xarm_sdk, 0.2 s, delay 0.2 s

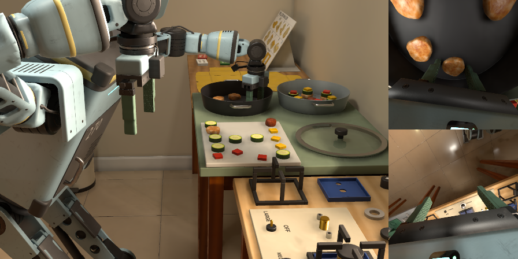R 339 -366 311, 0 0 -100, 0 100 0, 110. L 483 617 20, 1 0 -100, 50 86 0, 59. Base. Camera 606 -1213 629, -18 91 -36, 98 19 0
right.set_servo_cartesian([338.7, -365.6, 310.6, 180.0, 0.0, -180.0])
right.set_gripper_position(850)
left.set_servo_cartesian([483.1, 616.8, 20.0, 180.0, 0.4, 149.8])
left.set_gripper_position(453)
base.move(0.0, 0.0, 0.0)

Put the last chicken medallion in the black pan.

right.set_servo_cartesian([338.7, -365.5, 310.5, 180.0, 0.0, -180.0])
left.set_servo_cartesian([478.4, 604.2, 76.1, 179.9, 0.4, 149.8])
base.move(-0.3, 0.0, 0.0)
